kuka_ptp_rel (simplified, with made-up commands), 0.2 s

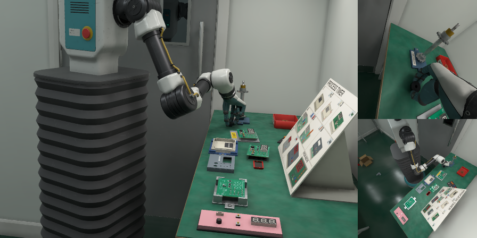R joints -10 30 114 16 -65 23, 404 -365 22, 0 0 -100, 99 -17 0, 23, tips 16 26 124, 24 63 125, 5 64 125, -10 40 60, -21 39 55. Torso joints 420. Base. Camera -1198 -1031 464, 84 48 -25, 50 -86 4

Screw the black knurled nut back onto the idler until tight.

PTP_REL {A1 -0.11, A2 1.74, A3 2.53, A4 0.50, A5 -1.90, A6 1.57}
GRIP(7.7)
SET_ring({ring_x 0.0, ring_y 0.0, ring_z -1.0})
SET_little({little_x -0.5, little_y -0.2, little_z -1.6})
